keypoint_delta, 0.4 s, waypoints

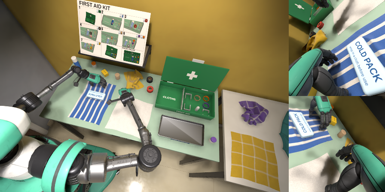R -102 899 468, 0 100 0, -29 0 96, 81, tips 15 -1 124, 21 95 126, 4 95 126, -13 96 121, -28 97 106. L -316 986 627, 4 100 9, -99 3 10, 80, tips 15 1 124, 21 -95 125, 4 -94 125, -12 -95 121, -27 -96 106. Base. Camera 1019, 5 87 48, 100 -5 0

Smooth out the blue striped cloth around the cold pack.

R500500500499500504502501496t500500500i500499500m500500500r500500500l500500500 L500500500503500500494501500t500500500m500500500r500500500l500500501 B503500500
